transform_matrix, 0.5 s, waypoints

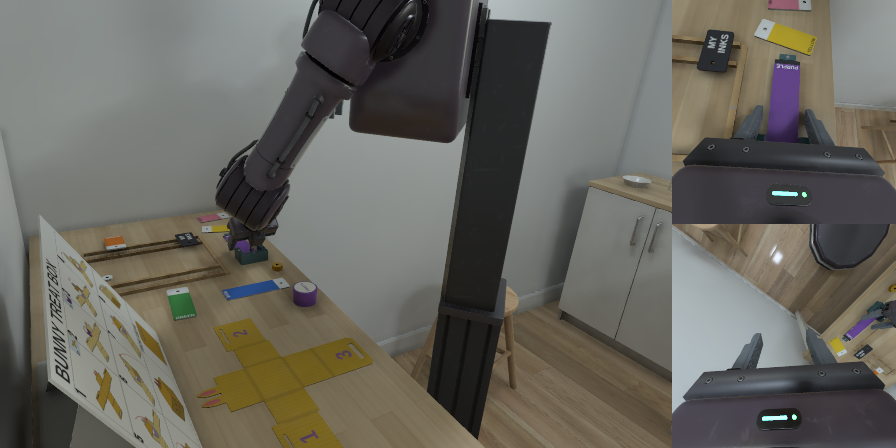R 363 -493 1141, 0 0 -100, -2 100 0, 63. L 471 -148 843, 51 -43 -74, -64 -77 0, 59. Base. Camera -119 870 1379, 30 -88 -38, -94 -34 5
right matrix: -1.000 -0.023 0.002 0.363 -0.023 1.000 0.002 -0.493 -0.002 0.002 -1.000 1.141; gripper: 0.063
left matrix: 0.570 -0.643 0.511 0.471 -0.478 -0.766 -0.430 -0.148 0.668 0.001 -0.744 0.843; gripper: 0.059
base: 0.000 0.000 0.000

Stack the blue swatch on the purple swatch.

right matrix: -0.767 -0.637 0.073 0.339 -0.632 0.770 0.084 -0.421 -0.110 0.018 -0.994 1.078
left matrix: 0.547 -0.671 0.500 0.468 -0.496 -0.742 -0.452 -0.102 0.674 -0.001 -0.739 0.928
